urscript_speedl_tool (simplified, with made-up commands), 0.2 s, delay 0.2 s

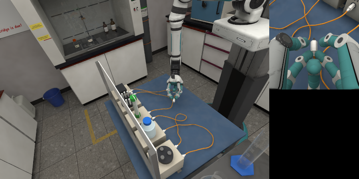R 144 682 645, -20 60 -77, -36 69 63, 23, tips 0 -28 146, 27 -9 147, 5 8 147, 12 -17 93, -10 -2 147. Base. Camera 775, -12 66 75, 98 18 0

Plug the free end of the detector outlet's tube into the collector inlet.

speedl(in_tool([0.127, 0.077, 0.000, -0.36, 0.45, 0.36]), a=5)
rq_move(223)
set_thumb([0.000, 0.000, 0.000])
set_index([0.000, 0.000, 0.000])
set_middle([0.000, 0.000, 0.000])
set_ring([0.000, 0.000, 0.000])
set_little([0.000, 0.000, 0.000])
set_base([0.000, 0.000, 0.00])
